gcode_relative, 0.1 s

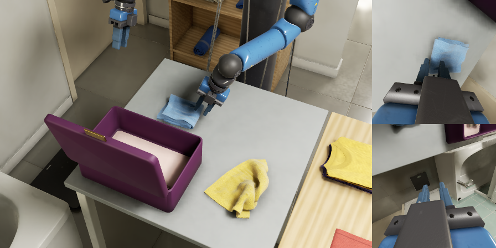R 437 -305 212, 38 0 -93, 93 0 38, 28. L 435 19 58, 11 -36 -93, 15 -92 37, 26. Base. Camera 1448 541 1225, -58 -34 -74, -50 87 0

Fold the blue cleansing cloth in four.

T2 G91 G1 X-0.7 Y0.1 Z-0.1
